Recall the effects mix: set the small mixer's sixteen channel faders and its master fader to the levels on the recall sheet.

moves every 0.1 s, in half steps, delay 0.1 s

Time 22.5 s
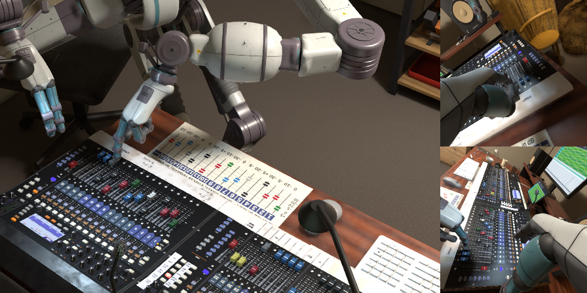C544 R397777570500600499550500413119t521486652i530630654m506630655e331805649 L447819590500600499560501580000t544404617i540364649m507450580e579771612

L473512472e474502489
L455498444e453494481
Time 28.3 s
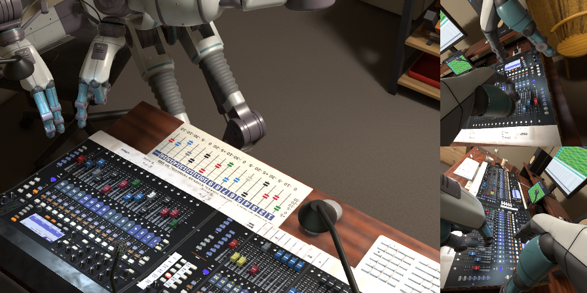C544 R396777570500600500550500413119t521486652i530630654m506630655e331805649 L424788591499600500523500597000t544404617i540364650m507450580e546718611

L528478505e518456524
hold
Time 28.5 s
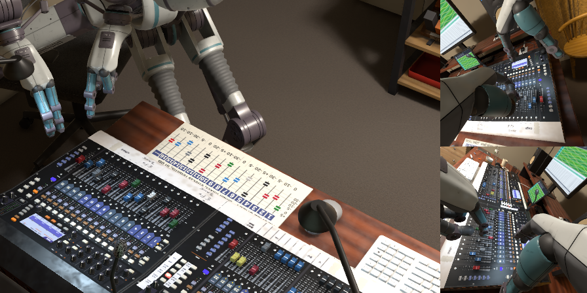C544 R396777571500600499550500413119t521486652i530630654m506630655e331805649 L429783593499600499519501598000t544404617i540364650m507450580e549709615

hold
hold
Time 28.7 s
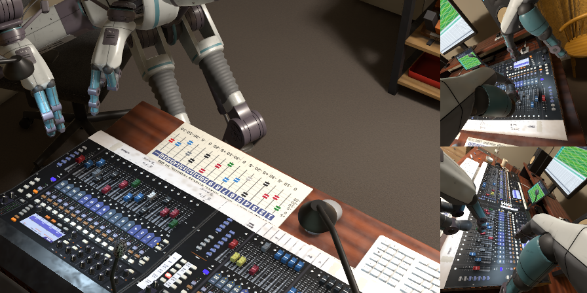C544 R397777570499600500550500413119t521486652i530630654m506630655e331805649 L430782593499600500519500598000t544404617i540364650m507450580e550707616

hold
hold
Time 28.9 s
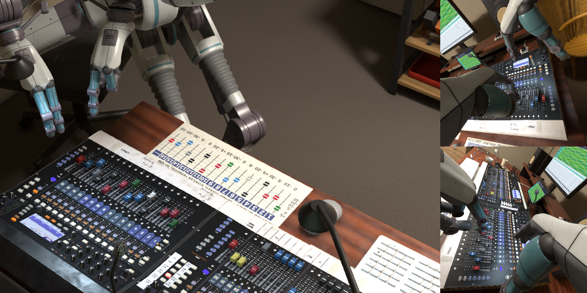C544 R396777570500600500550500413119t521486652i530630654m506630655e331805649 L430782593500600500519500598000t544404617i540364650m507450580e550707616

hold
hold
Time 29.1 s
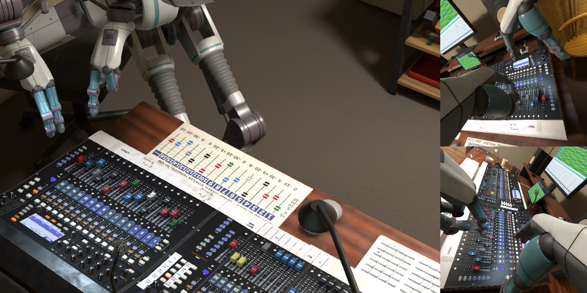C544 R396777570500600500550500413119t521486652i530630654m506630655e331805649 L430782593500600500519500598000t544404617i540364650m507450580e550707616

hold
L500500500500498500500
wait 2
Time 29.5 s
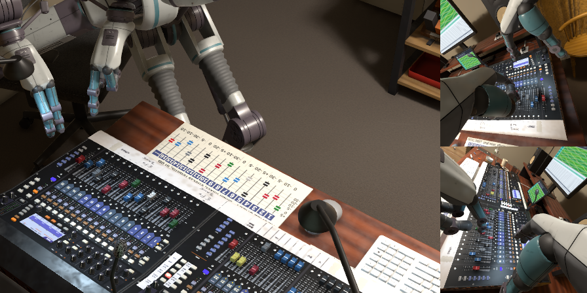C544 R396777570500600500550500413119t521486652i530630654m506630655e331805649 L430782593500600500518500598000t544404617i540364650m507450580e550707616

hold
hold
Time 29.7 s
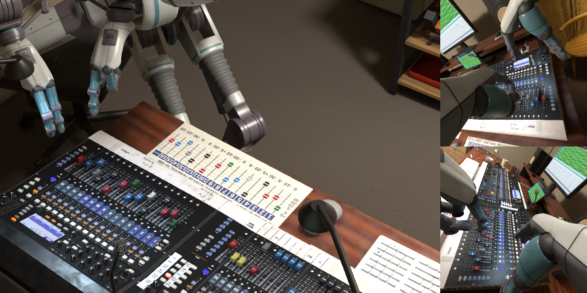C544 R396777570500600500550500413119t521486652i530630654m506630655e331805649 L430782593500600500518500598000t544404617i540364650m507450580e550707616

hold
hold
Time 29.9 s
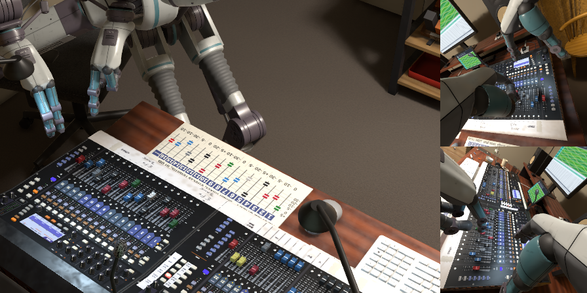C544 R396777570500600500550500413119t521486652i530630654m506630655e331805649 L430782593500600500518500598000t544404617i540364650m507450580e550707616

hold
hold
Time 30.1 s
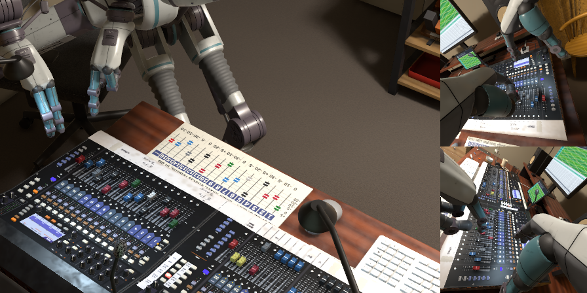C544 R396777570500600500550500413119t521486652i530630654m506630655e331805649 L430782593500600500518500598000t544404617i540364650m507450580e550707616

done
